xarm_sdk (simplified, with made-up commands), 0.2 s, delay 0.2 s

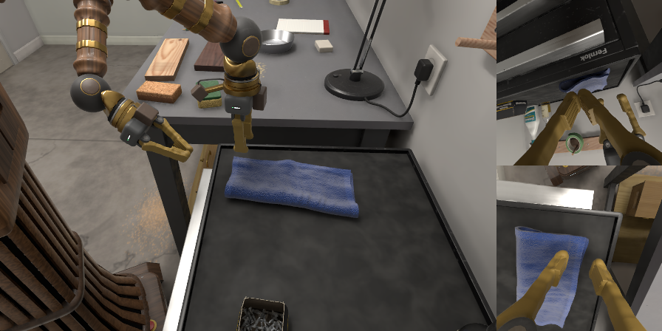R 575 -118 947, -1 0 -100, 60 80 0, 32. L 450 -96 935, 66 -49 -57, 59 80 0, 0. Camera 385 -606 1353, 28 68 -68, 92 -39 -2
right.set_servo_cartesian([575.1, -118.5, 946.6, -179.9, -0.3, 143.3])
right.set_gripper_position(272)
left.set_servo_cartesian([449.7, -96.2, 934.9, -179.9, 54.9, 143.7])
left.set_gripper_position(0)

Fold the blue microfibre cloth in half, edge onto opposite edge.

right.set_servo_cartesian([618.1, -150.1, 951.0, -185.7, 8.4, 144.4])
right.set_gripper_position(142)
